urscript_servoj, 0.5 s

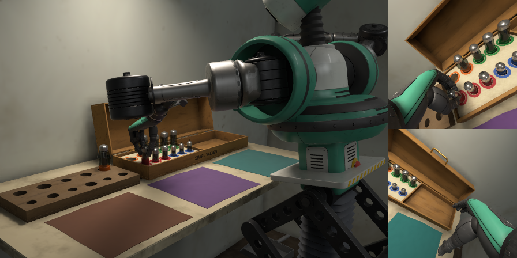R joints 12 111 6 127 87 -57 45, 459 -305 1039, 0 0 -100, 100 0 0, 96, tips 15 -12 123, 21 106 124, 4 106 125, -13 107 122, -28 104 102. L joints 87 50 -90 111 44 -70 72, 546 143 865, 0 0 -100, -100 -5 0, 17, tips 15 -29 124, 24 -60 126, 6 -61 125, -10 -43 56, -22 -42 51. Torso joints 224. Base. Camera -399 932 1209, 66 -72 -21, -73 -68 2
servoj([0.2177, 1.9344, 0.1076, 2.2158, 1.5264, -0.9943, 0.7854]) # right
rq_move(0) # right
set_thumb([0.015, -0.012, 0.123]) # right
set_index([0.021, 0.106, 0.124]) # right
set_middle([0.004, 0.106, 0.125]) # right
set_ring([-0.013, 0.107, 0.122]) # right
set_little([-0.028, 0.104, 0.102]) # right
servoj([1.5185, 0.8676, -1.5754, 1.9326, 0.7733, -1.2243, 1.2639]) # left
rq_move(210) # left
set_thumb([0.015, -0.029, 0.124]) # left
set_index([0.024, -0.060, 0.126]) # left
set_middle([0.006, -0.061, 0.125]) # left
set_ring([-0.010, -0.043, 0.056]) # left
set_little([-0.022, -0.042, 0.051]) # left
set_torso([0.224])
set_base([0.000, 0.000, 0.0000])

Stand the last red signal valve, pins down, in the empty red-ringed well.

servoj([1.4910, 0.8648, -1.5853, 1.9238, 0.7408, -1.2043, 1.2769]) # left
rq_move(250) # left
set_thumb([0.017, -0.043, 0.120]) # left
set_index([0.022, -0.051, 0.123]) # left
set_middle([0.006, -0.055, 0.123]) # left
set_ring([-0.010, -0.044, 0.055]) # left
set_little([-0.021, -0.041, 0.052]) # left
set_base([0.000, 0.000, -0.0001])
